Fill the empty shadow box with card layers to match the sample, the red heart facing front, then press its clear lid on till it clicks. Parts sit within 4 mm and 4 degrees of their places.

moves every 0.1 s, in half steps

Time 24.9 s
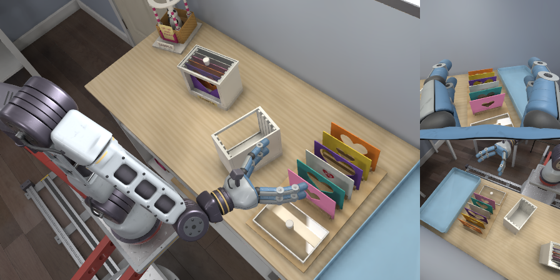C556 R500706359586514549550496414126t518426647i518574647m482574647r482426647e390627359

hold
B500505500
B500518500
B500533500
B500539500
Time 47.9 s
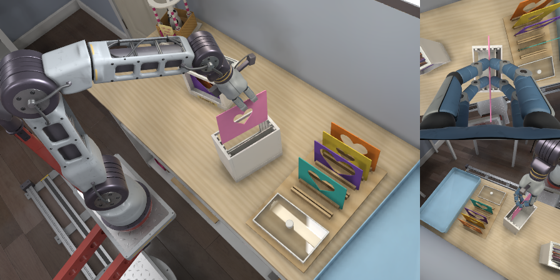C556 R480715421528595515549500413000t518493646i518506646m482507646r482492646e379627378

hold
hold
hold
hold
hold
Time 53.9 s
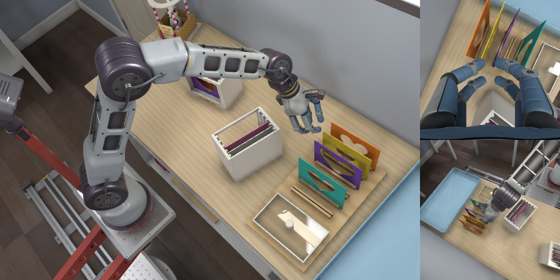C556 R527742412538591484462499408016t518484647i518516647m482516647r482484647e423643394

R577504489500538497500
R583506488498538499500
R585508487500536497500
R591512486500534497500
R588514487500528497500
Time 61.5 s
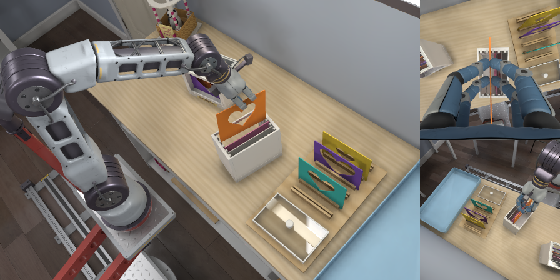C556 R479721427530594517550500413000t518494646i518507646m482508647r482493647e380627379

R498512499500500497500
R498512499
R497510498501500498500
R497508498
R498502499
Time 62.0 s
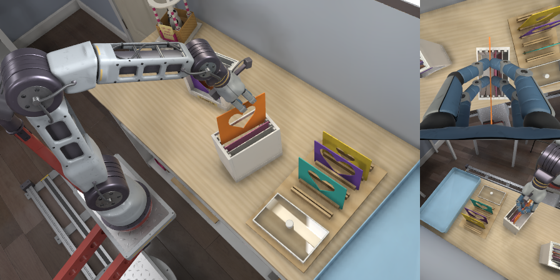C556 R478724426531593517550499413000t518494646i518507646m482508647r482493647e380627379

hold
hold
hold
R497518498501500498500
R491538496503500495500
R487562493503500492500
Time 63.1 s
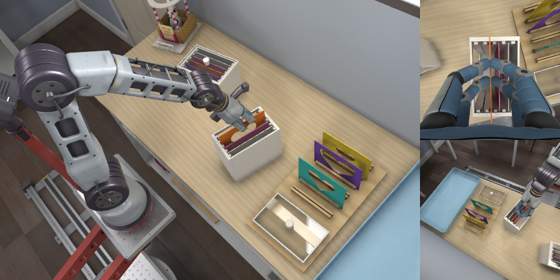C556 R476747425536591520550499413000t518494646i518507646m482508647r482493647e387629382

R498532499
R500518500
Rt500501499i500498499m500497498r500503498
Rt500498500i500501500m500500499r500499499
Rt500496501i500504501m500502500r500497500
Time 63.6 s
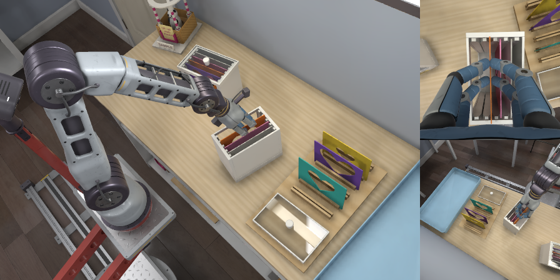C556 R476751425536591520549499413000t518493646i518507646m482509647r482493647e390629384

Rm500502500r500496500
Rt500498500m500502500
Ri500501500m500501500
hold
hold
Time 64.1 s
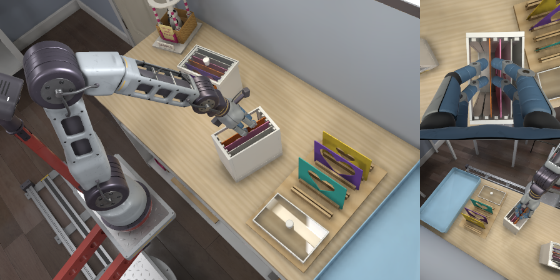C556 R476751425536591520549499413004t518490646i518510647m482511647r482489647e390629384

R500480500500502500500t500498500i500502500m500502500r500499500
R504462498500506500500t500495500i500505500m500505500r500496500
R519452491501518498500t500494500i500506500m500505500r500495500
R540460482500528500500t500496500
R556474473500534500500
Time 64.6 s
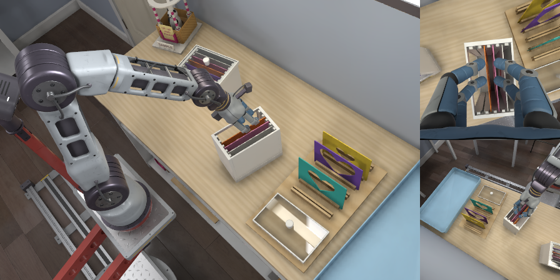C556 R478744424538591517542499409014t518485646i518514647m482515647r482485647e387628382

R566490469500536500500i500501500
R566500469500538500500
R565500470500538500500
R563500471500538500500
R560500471500538500500
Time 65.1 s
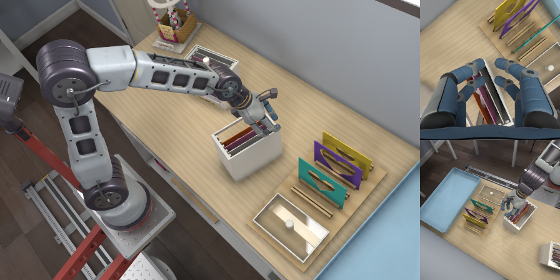C556 R496742415541591503508500400016t518484646i518516647m482516647r482484647e397631385

R557500475500538500500
R557500475500538500500
R559500473498538499500
R557500472498536499500
R559500473500536500500
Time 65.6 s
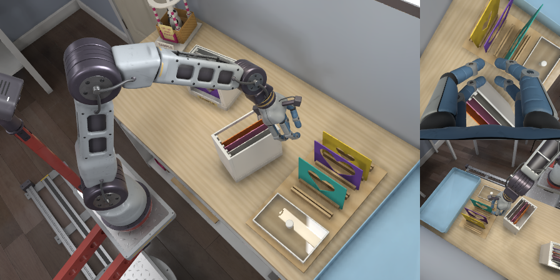C556 R511742408540591490475500403016t518484646i518516647m482516647r482484647e409635388

R560500471500538500500
R563502471500538500500
R564504472500538500500
R568508470500538500500
R573510466498536499500
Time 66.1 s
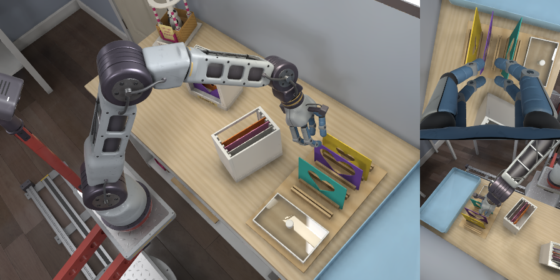C556 R526743400533592478445500417016t518484646i518516647m482516647r482484647e424643390

R578512463498534499500
R577516464500528500500
R560522471501518498500
R538526481
R519518491
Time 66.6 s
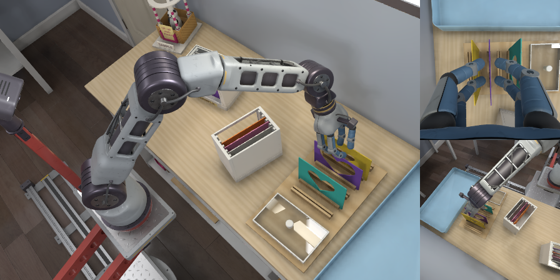C556 R542747392528592472429500430016t518484646i518516647m482516647r482484647e439654390

R508508496
hold
hold
R502512501
R503526500
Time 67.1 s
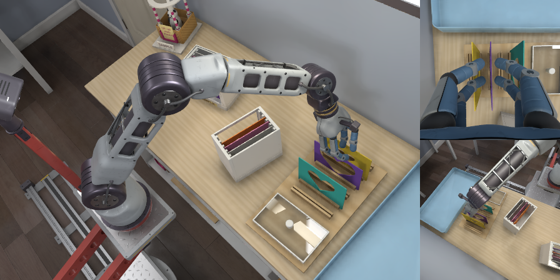C556 R544749391529591472429501430016t518484646i518516647m482516647r482484647e440655390

R503538500
R501538498
R500534500
R500524500
R500512500
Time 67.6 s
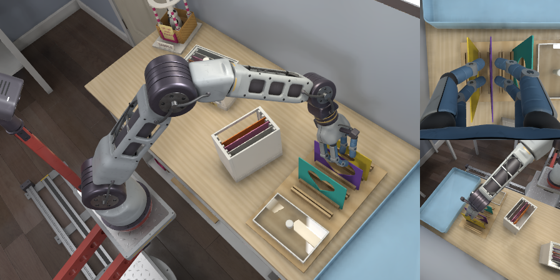C556 R544758391529591471429500430016t518484646i518516647m482516647r482484647e443657391

hold
hold
Rt500502500i500498500m500498500r500502500
Rt500505500i500495500m500495500r500505500
Ri500495500r500505500
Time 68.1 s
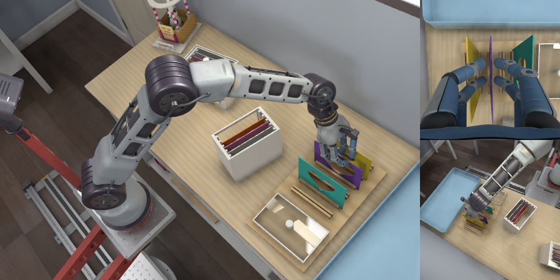C556 R544758391529591472429500430013t518486646i518515647m482514647r482485647e443658391

Rt500505500i500495500m500495500r500506500
Rt500505500i500495500m500495500r500506500
Rt500505500i500495500m500495500r500506500
Rt500505500i500495500m500495500r500506500
Rt500501500i500498499m500498499r500503499
R500498500t500503498i500493496m500493496r500508496
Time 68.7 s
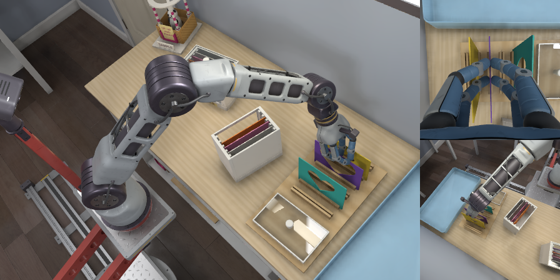C556 R544758391529591472429501430000t518494647i518508647m482508647r482493648e443657391

R499484502t500507495i500488493m500487493r500513492
R498466503t500510494i500485492m500483491r500516491
R493442510t500503499i500495498m500493497r500507497
R486426517t500501500i500498500m500496499r500504499
R477406523t500500499
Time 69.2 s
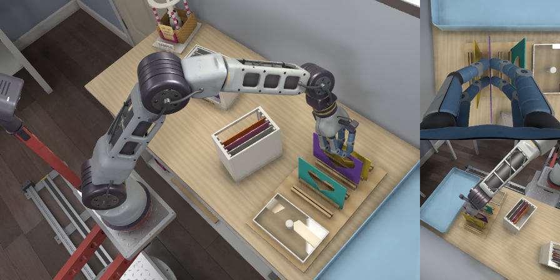C556 R543749393529591472429501429000t518494646i518506645m482508646r482494646e439654391

R473400525499496502500t500501499i500498499m500495498
R471398526499482502500m500495498r500505498
R473404527500470503500
R468416524500464503500t500502500i500497499
R464430526499462504500
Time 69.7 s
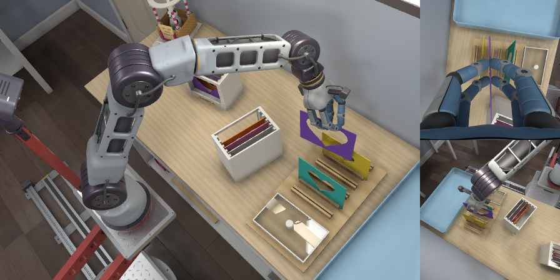C556 R535723400533592477443500418000t518493646i518506646m482508647r482493647e426644390

R453450528499460504500
R446468530501460506500
R439480530502462504500t500502499
R440488529500462503500
R439492527500462503500
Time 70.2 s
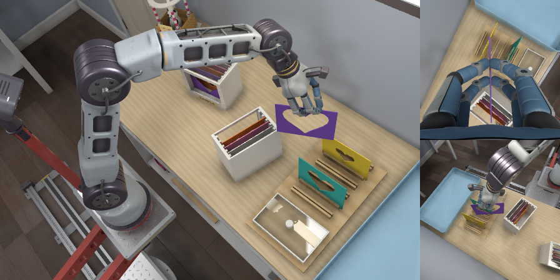C556 R522714407536593488474498404000t518493646i518506646m482508647r482493647e411636387

R440496529501462506500t500502499
R440496529502462504500
R440498529500460503500
R439498527500460503500
R437500529499462504500
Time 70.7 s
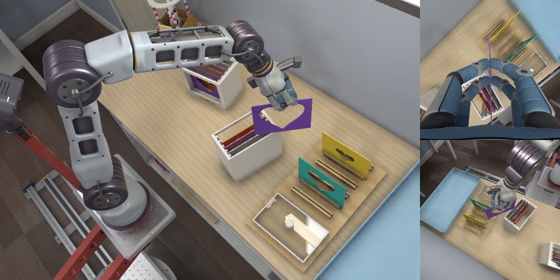C556 R506714415535594501508498400000t518493646i518506646m482508647r482493647e398631384

R435500530501462506500
R431500532501462506500
R425500533502462504500
R422500537500462503500
R422500537500470503500
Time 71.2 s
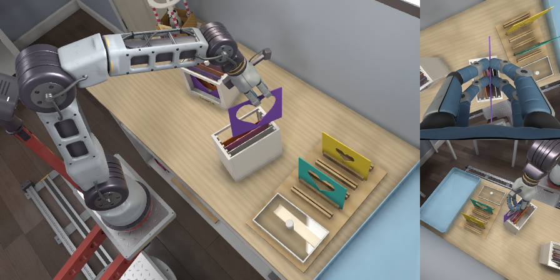C556 R488714424530594512541499409000t518493646i518506646m482508647r482493647e385628381

R426504535500480503500
R441508527500490503500
R459512520
R480508510
hold
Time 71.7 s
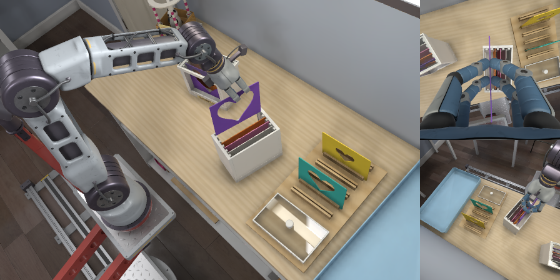C556 R475715430528595515549499413000t518493646i518506646m482508647r482493647e378627379

R500500500
hold
hold
hold
hold
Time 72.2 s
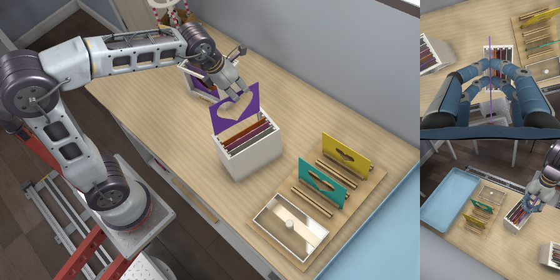C556 R475715430528595515549499413000t518493646i518506646m482508647r482493647e378627379

hold
hold
R500504500
R500508500500498500500
R500512500
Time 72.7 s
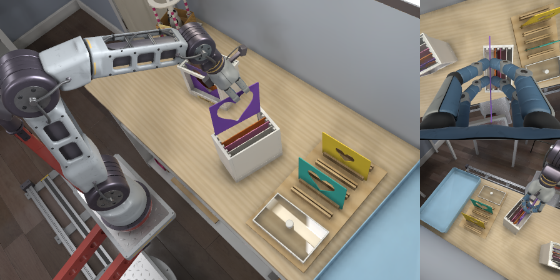C556 R475716430528595515549499413000t518493646i518506646m482508647r482493647e378627379

R500512500
R502512501
R503512500
R504512501
R506508502
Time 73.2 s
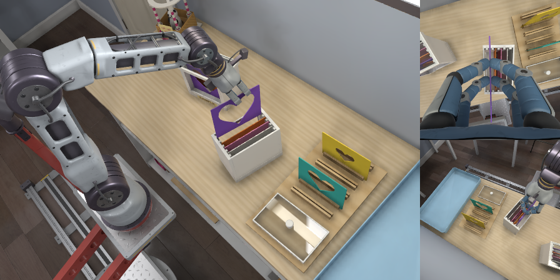C556 R475719430527595515550500413000t518493646i518506646m482508647r482493647e379627379

R507508505
R507508505
R505512503
R502512501
R498512499501500498500
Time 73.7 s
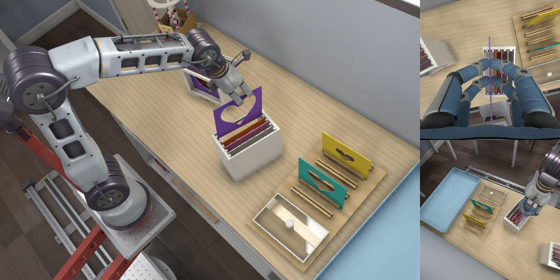C556 R477722431527595515550499413000t518493646i518506646m482508647r482493647e381628381

R497510498
R495510497501500498500
R497508498
hold
hold
